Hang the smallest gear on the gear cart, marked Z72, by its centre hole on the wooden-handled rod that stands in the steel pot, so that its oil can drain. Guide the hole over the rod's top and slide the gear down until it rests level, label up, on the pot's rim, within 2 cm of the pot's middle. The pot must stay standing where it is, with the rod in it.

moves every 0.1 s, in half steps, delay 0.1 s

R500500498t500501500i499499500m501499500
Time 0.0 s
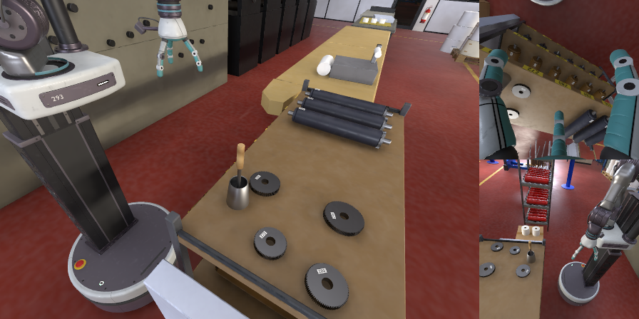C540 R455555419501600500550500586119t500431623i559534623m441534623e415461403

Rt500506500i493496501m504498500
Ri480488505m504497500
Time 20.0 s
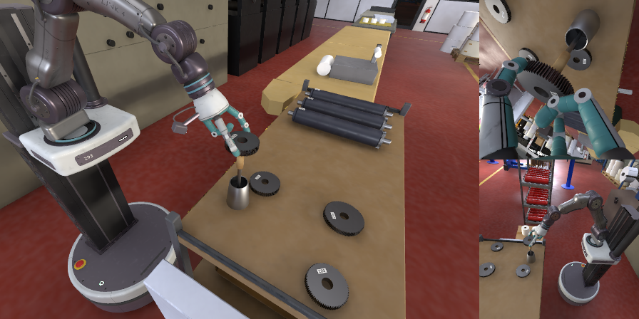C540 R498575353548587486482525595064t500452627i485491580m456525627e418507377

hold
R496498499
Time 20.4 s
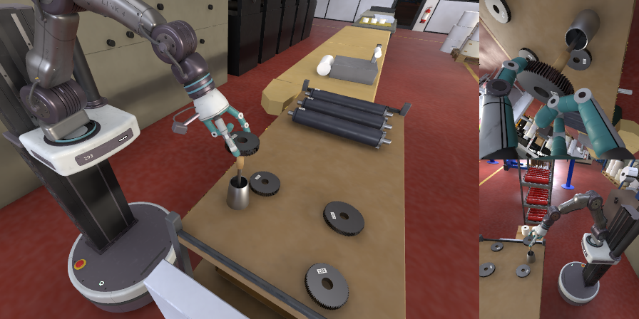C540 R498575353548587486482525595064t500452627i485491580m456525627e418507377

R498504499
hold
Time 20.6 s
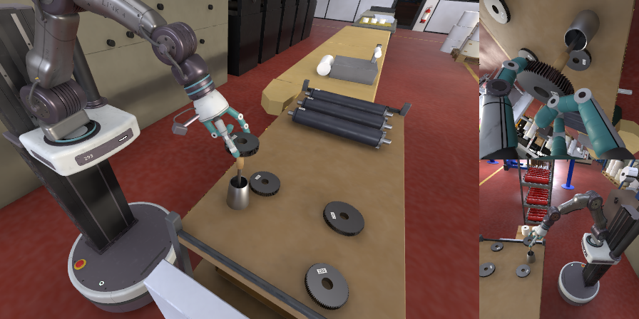C540 R497576354548587486482525595064t500452627i485491580m456525627e418508377

hold
hold
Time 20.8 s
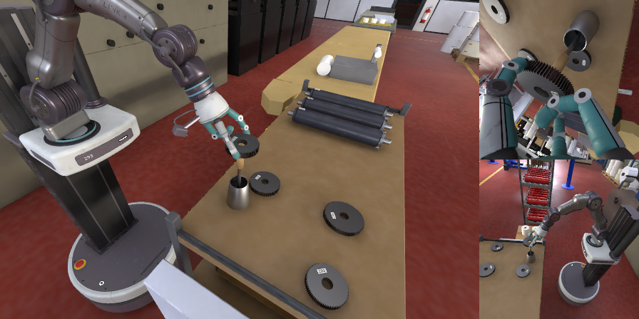C540 R498577353548587486482525595064t500452627i485491580m456525627e419508376

hold
R496514499
R496534499
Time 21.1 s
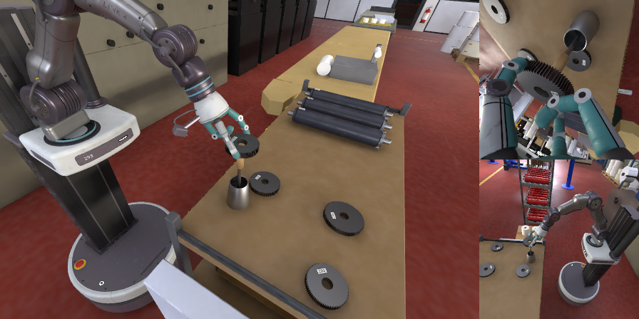C540 R498577353548587486482525595064t500452627i485491580m456525627e419508376

R495550497
R497558497
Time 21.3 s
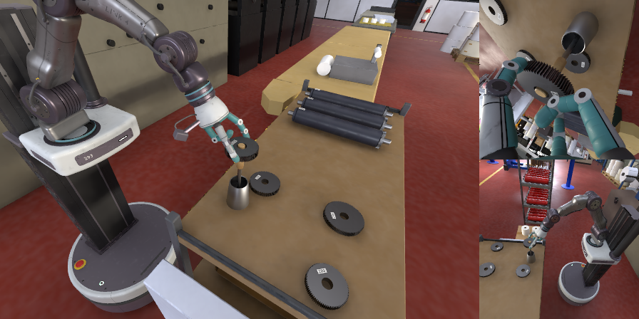C540 R498581354548587486482525595064t500452627i485491580m456525627e420509376

R496564499
R496566499
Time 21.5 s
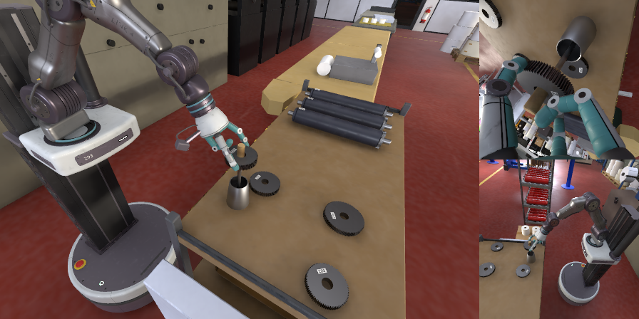C540 R498587353548587486482525595064t500452627i485491580m456525627e422510375

R496560499
R496550499
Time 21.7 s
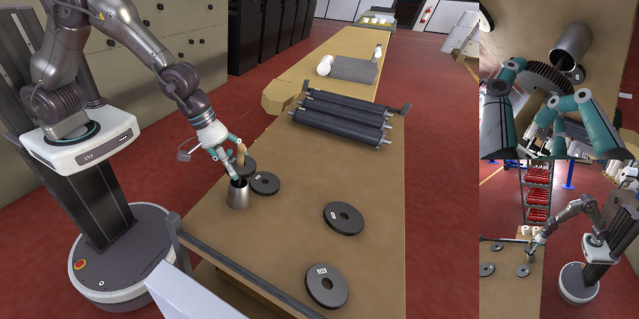C540 R498595353548587486482525595064t500452627i485491580m456525627e425513375

R496536499
R496524499
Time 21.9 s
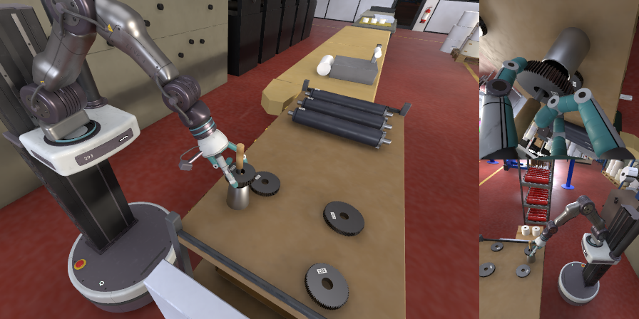C540 R498601353548587486482525595064t500452627i485491580m456525627e428515374

R496514499
R496508499
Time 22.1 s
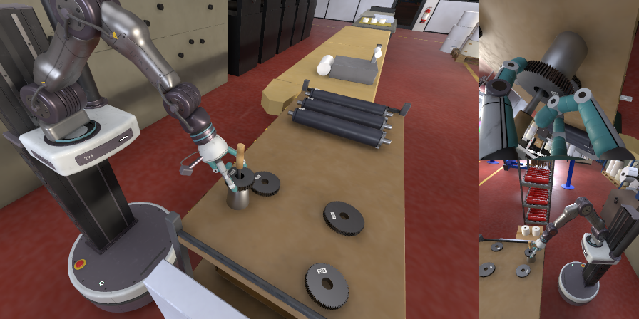C540 R497605353548587486482525595064t500452627i485491580m456525627e429517374

R498502499
hold
